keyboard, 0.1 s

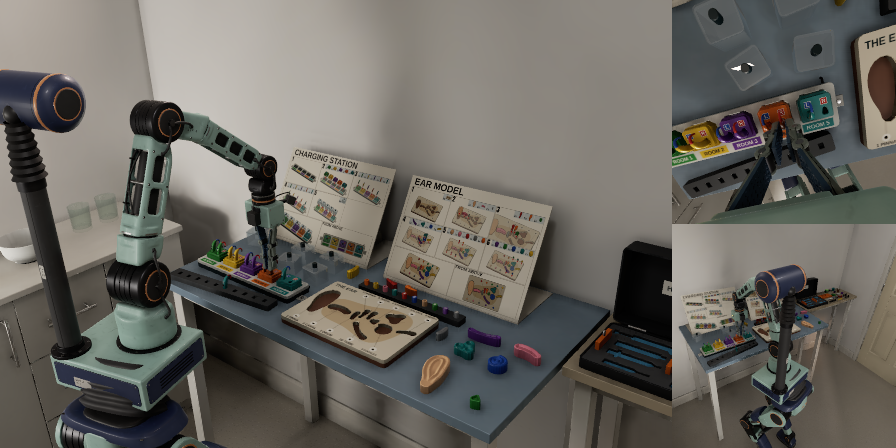R -231 857 1729, -1 100 0, 74 0 -67, 8. Base. Camera 935, -2 40 92, 100 5 0

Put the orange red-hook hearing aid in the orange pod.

> f3 x8
